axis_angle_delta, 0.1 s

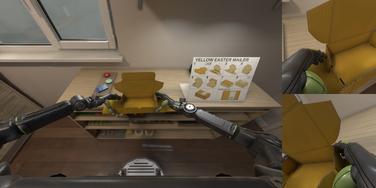R 484 -86 887, -1 93 -38, 100 4 6, 96, tips 17 -21 117, 23 120 116, 5 115 122, -13 119 114, -27 107 100. L 454 154 888, -11 -63 -77, -98 18 -1, 96, tips 15 18 120, 21 -112 121, 4 -111 123, -12 -112 119, -28 -105 101. Base. Head 0 49. Camera 100 1 1407, 66 0 -75, 0 -100 0

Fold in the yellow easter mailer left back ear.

right position: 0.0 0.0 -0.3; rotation: -0.10 0.92 0.38 0.3; thumb: -0.4 0.1 0.0; index: 0.0 -0.4 0.1; middle: -0.1 -1.0 0.2; ring: 0.0 -0.1 0.0; little: 0.0 0.0 0.0
left position: 0.5 0.0 0.0; rotation: -0.03 -0.10 -0.99 2.4; gripper: 9.3; thumb: 0.0 -1.3 0.4; index: 0.1 1.4 0.4; middle: 0.0 1.2 0.2; ring: 0.0 1.2 0.2; little: 0.0 0.8 0.5
base: 0.0 0.0 0.0
